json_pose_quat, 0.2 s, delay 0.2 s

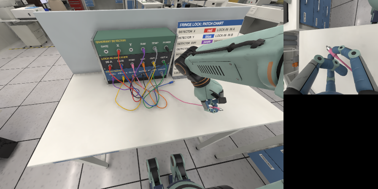R 276 -162 928, -38 -61 -70, 37 59 -72, 20, tips 0 28 102, 11 6 145, -11 7 145. Base. Head -9 49. Camera 96 198 1276, 65 -10 -75, -15 -99 0
{"arm": {"position": [0.276, -0.162, 0.928], "rotation": [0.107, -0.255, -0.886, 0.373], "gripper": 0.020, "thumb": [0.000, 0.028, 0.102], "index": [0.011, 0.006, 0.145], "middle": [-0.011, 0.007, 0.145]}, "base": [0.000, 0.000, 0.000], "head": [-0.150, 0.852]}

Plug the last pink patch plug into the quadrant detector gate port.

{"arm": {"position": [0.293, -0.101, 0.998], "rotation": [0.025, -0.054, -0.921, 0.384], "gripper": 0.005, "index": [-0.003, 0.005, 0.138], "middle": [0.003, 0.006, 0.139]}, "head": [-0.153, 0.851]}
